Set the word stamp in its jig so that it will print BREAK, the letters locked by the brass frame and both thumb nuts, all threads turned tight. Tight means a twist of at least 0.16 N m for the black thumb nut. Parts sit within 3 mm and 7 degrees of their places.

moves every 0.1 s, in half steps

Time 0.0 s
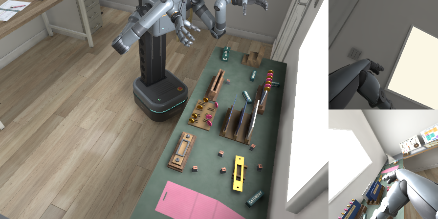C548 R540669542584540463460499408096t517487622i529606624m506607625r482607621e439696556 L624650581522525406410542490096t517513622i529394624m506393625r482393621e599731660

hold
R500498500 L500496500
R500490500e500490500 L500490500e500490500
R500480500e500480500 L500480500e500480502
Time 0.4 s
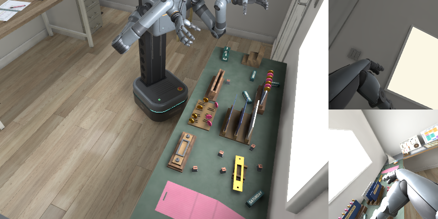C548 R540668541584540463460499408096t517487622i529606624m506607625r482607621e439695556 L624649581522525406410541490096t517513622i529394624m506393625r482393621e599730660

R500472502e500470500 L498472502e498472502
R498464502e498464500 L498464502e498464500
R498456500e500458500 L500456500e500458498
R500448500e503454497 L500448500e503452493
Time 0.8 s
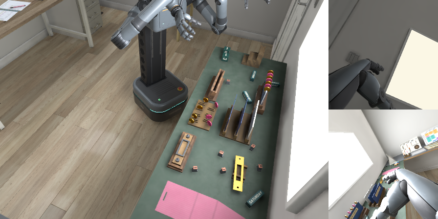C548 R540659542584540463460499408096t517487622i529606624m506607625r482607621e439687556 L624640581522525406410542490096t517513622i529394624m506393625r482393621e599722660

R500450500e503454497 L500450500e503454495
R500454500e502458500 L500456500e502456498
R500458500e500458500 L500458500e500458500
R500460500e500458500 L500460500e500460500
